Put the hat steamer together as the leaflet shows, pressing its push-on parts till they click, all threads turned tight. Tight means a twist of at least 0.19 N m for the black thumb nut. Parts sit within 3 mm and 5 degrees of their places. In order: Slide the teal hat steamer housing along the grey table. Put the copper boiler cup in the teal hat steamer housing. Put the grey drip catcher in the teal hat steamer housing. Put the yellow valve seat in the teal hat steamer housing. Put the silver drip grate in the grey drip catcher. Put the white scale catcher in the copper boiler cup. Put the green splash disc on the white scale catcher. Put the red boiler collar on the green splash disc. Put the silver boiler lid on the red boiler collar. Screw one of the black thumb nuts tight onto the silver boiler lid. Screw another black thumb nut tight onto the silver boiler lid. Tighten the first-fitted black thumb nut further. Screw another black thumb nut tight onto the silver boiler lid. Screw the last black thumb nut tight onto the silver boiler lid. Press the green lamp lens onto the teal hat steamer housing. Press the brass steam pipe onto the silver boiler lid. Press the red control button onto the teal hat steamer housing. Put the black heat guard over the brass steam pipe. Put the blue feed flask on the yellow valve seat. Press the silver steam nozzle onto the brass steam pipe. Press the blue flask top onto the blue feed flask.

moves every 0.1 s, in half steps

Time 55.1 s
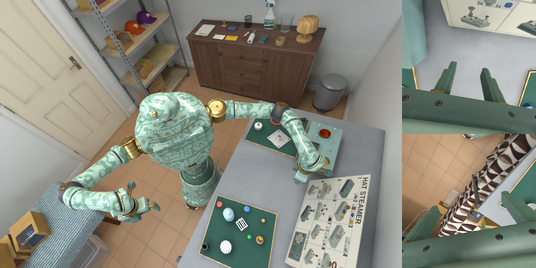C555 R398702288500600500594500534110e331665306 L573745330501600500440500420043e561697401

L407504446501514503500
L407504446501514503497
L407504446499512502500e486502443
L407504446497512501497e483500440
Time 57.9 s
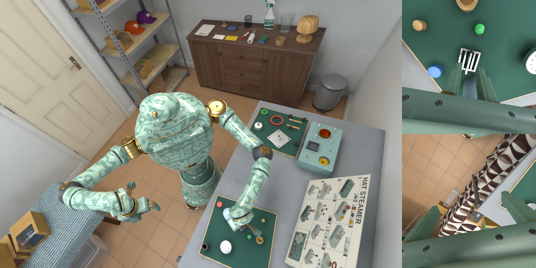C555 R398702288500600500594500534110e331665306 L499756285500600499415499447025e531705349

L500508500500502500495
L502522501
L504530501
L502528501
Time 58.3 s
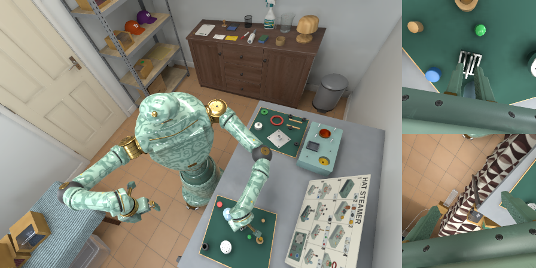C555 R398702288500600500594500534110e331665306 L499760285500600500415499448020e531707350

L499522502
L499512502
L499504502
hold
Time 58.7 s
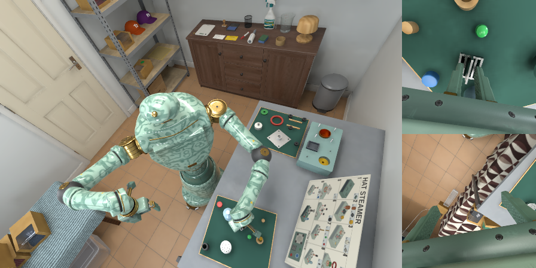C555 R398702288500600500594500534110e331665306 L499763285500600499415499447020e530709350

L500500500
L500500500500500500480
hold
hold
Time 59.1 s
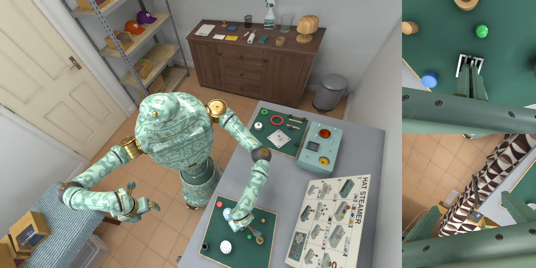C555 R398702288500600500594500534110e331665306 L499764285500600500415499447003e530709350

hold
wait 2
L501476503
L506452507
L522448520500498500500
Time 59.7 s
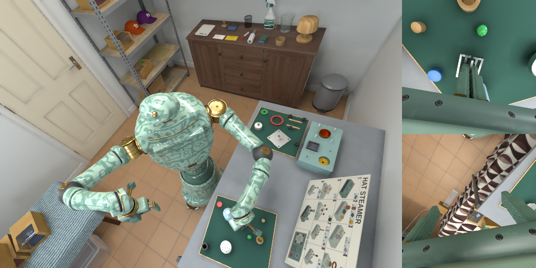C555 R398702288500600500594500534110e331665306 L500757286500600499415499447003e532707350

L538460534502496501500
L559472551502492501500
L576482564502490501500
L583484569500488500500
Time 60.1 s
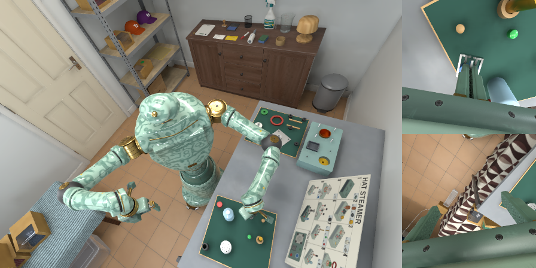C555 R398702288500600500594500534110e331665306 L514752297499600499418499442003e543703361

L582484571500488500500
L582484571502490501500
L582486571502490501500
L584486572502490501500
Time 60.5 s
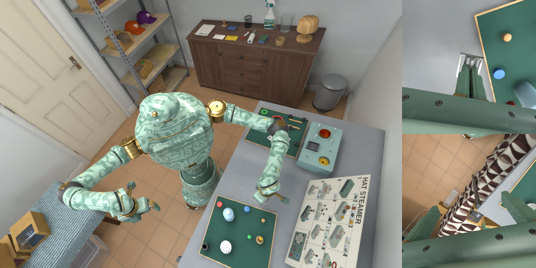C555 R398702288500600500594500534110e331665306 L532748313499600499423499436003e555700379

L584486572503488499500
L582484571501488498500
L582484571500490500500
L582484571502490501500
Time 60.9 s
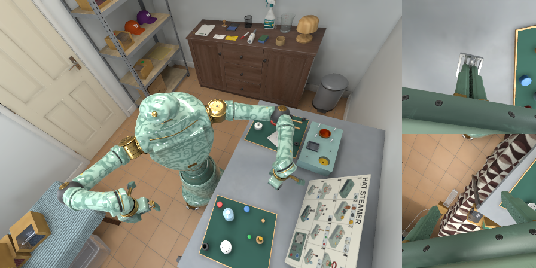C555 R398702288500600500594500534110e331665306 L550745328499600499429499430003e561697398

L581484568500490500500
L581484568500490500500
L580484570501488498500
L583484569501488498500
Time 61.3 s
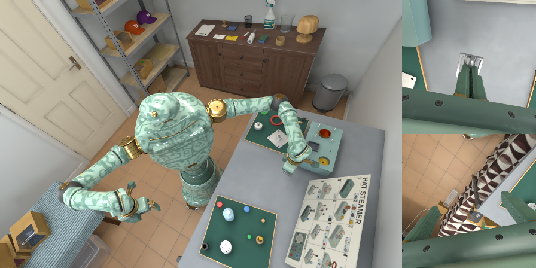C555 R398702288500600500594500534110e331665306 L568742344500600499435499424003e562694414

L583486569500490500500
L581486568500490500500
L580484570501490498500
L582484571501488498500
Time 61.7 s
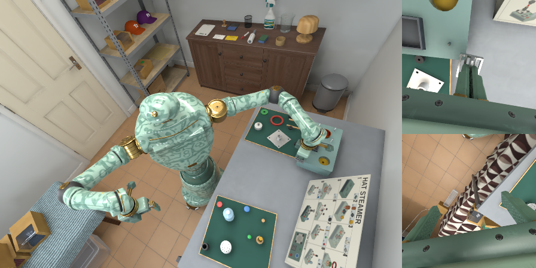C555 R398702288500600500594500534110e331665306 L586739359500600499441499419003e560691426

L583484569501488498500
L579484567501490498500
L575486566500490500500
L561498552500492500500
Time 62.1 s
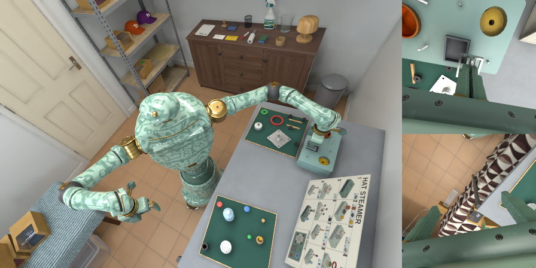C555 R398702288500600500594500534110e331665306 L603736374499600499448498415003e559689431

L544514536501494498500
L522530520
L508538507
L499526502
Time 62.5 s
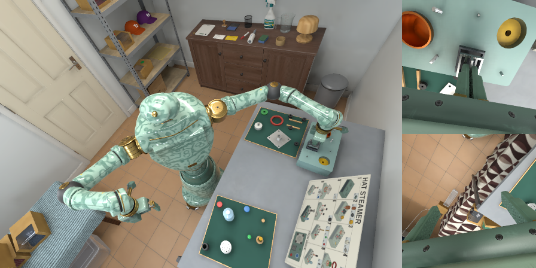C555 R398702288500600500594500534110e331665306 L607743377500600499450499414003e559689432

hold
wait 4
L498500499
hold
hold
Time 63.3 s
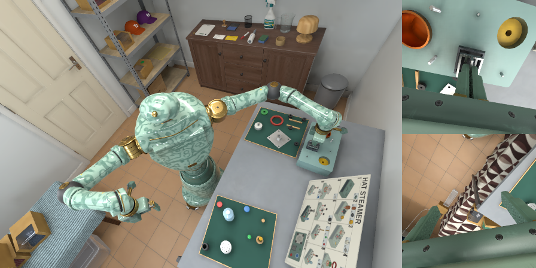C555 R398702288500600500594500534110e331665306 L607743377500600499449499414003e559689432

hold
L502502501502502501500
L504504501
L502504501503502499500
L500504500
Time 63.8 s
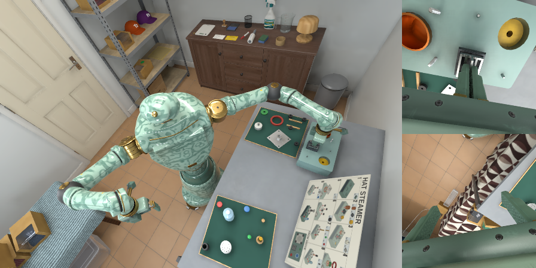C555 R398702288500600500594500534110e331665306 L607744377500600500448500414003e559690431

L499506502
L499508502
L500506500
hold
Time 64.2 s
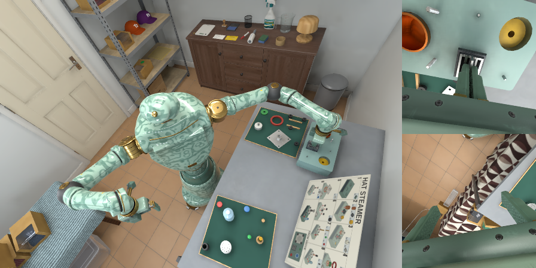C555 R398702288500600500594500534110e331665306 L607745377501600501448501414003e559690431

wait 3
L499498502
hold
L499498502
hold
hold
R518500509 L499506502
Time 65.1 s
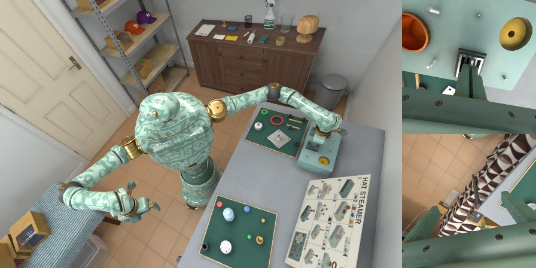C555 R399702289500600500594500533110e331665306 L607745377501600501448501414003e559690431

R538500517 L499514502
R553500523 L502514501
R557500525 L502508501500500500510
R545498522 L500502500500500500508
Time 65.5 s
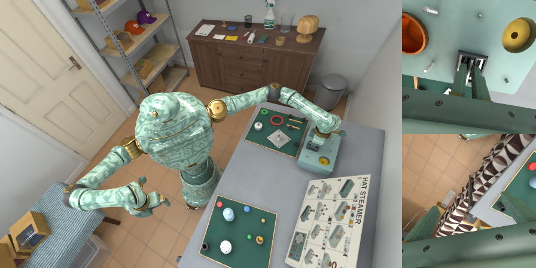C555 R410702293500600500594501534110e339663302 L608748377501600501448501414013e559690431

R530498516 L497496501
R516500508 L497474501
L500450500
L500424500
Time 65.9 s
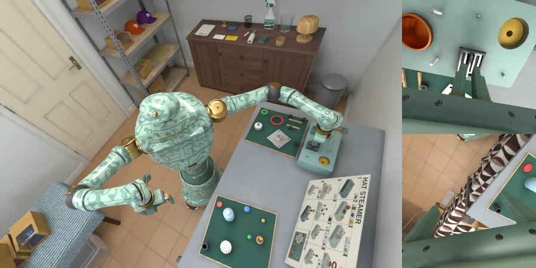C555 R413702295500600500594500533110e343663300 L607741377501600501448501414011e559690431

L498404499
L501396498
L501400498
L500418500
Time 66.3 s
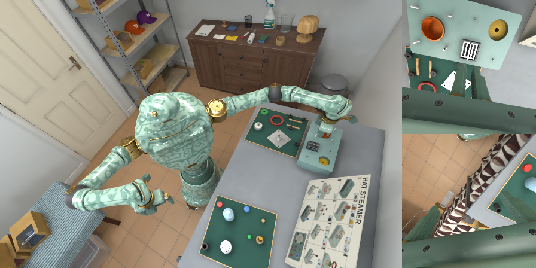C555 R413702295500600500594500534110e343663300 L607719377501600500448501414011e560688427

L500442500500500500500
L500468500
hold
hold
hold
